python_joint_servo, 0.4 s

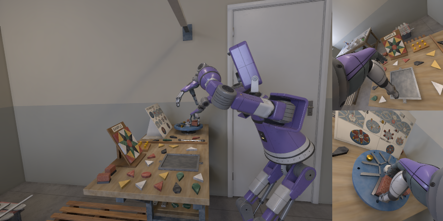R joints 88 124 -81 108 71 -41 52, 277 -641 97, 0 0 -100, 64 -77 0, 55, tips 15 5 124, 24 74 125, 6 75 125, -10 43 55. L joints 133 4 -62 92 66 -115 77, 478 -78 343, 0 0 -100, -100 0 0, 96, tips 15 12 123, 21 -106 124, 4 -106 125, -13 -107 122. Torso joints 396. Base. Camera 762 1050 480, -13 -98 -15, -99 14 -5
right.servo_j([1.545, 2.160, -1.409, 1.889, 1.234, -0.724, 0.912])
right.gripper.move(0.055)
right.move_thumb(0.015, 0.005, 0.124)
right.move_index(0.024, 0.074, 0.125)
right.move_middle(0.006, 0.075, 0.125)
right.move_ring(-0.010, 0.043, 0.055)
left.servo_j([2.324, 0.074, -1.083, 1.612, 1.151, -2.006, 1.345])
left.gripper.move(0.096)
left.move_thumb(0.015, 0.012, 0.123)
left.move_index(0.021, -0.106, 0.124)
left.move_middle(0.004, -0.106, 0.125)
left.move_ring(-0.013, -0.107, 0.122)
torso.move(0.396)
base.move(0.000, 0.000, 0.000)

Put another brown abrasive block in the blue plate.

right.servo_j([1.534, 2.186, -1.342, 1.894, 1.293, -0.765, 0.866])
right.gripper.move(0.061)
right.move_thumb(0.015, 0.002, 0.124)
right.move_index(0.024, 0.078, 0.125)
right.move_middle(0.006, 0.078, 0.125)
left.servo_j([2.324, 0.074, -1.083, 1.613, 1.152, -2.006, 1.346])
